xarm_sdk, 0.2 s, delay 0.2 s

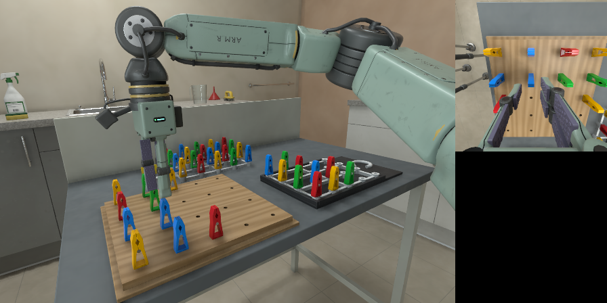R 571 302 111, 0 0 -100, 92 39 0, 34. Camera 146 228 281, 96 -11 -27, -13 -99 -4
arm.set_servo_cartesian([571.0, 301.6, 110.7, 180.0, 0.1, 112.8])
arm.set_gripper_position(243)

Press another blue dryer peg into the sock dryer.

arm.set_servo_cartesian([570.5, 301.7, 88.2, 179.8, -0.1, 112.8])
